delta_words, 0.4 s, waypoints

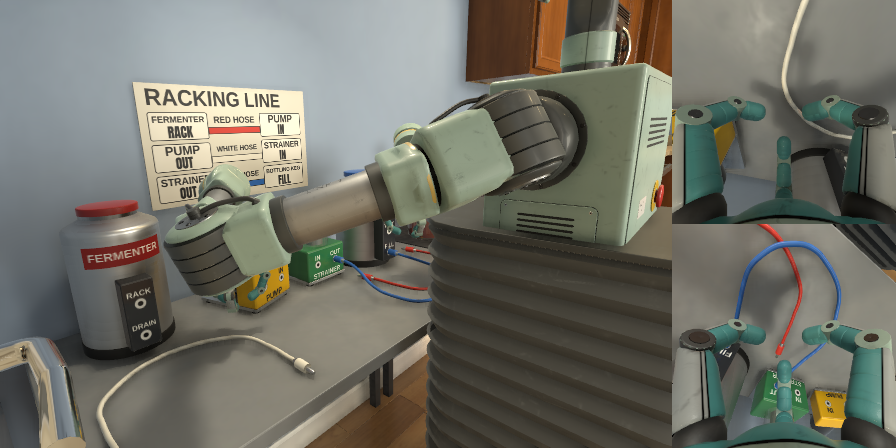R 184 269 957, 0 100 0, -72 0 -70, 44, tips 0 -30 133, 26 15 133, -26 15 133. L -215 333 711, 0 100 0, 9 0 -100, 45, tips 0 30 132, 26 -15 132, -26 -15 133. Base. Camera 410, -1 24 97, 100 4 0

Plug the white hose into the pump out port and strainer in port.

R right 1 away 1 open 1t500500501i500500500m500500500 L left 72 down 27 near 14 ccw 15 open 1t500499500i499500500m502501500 B500500500
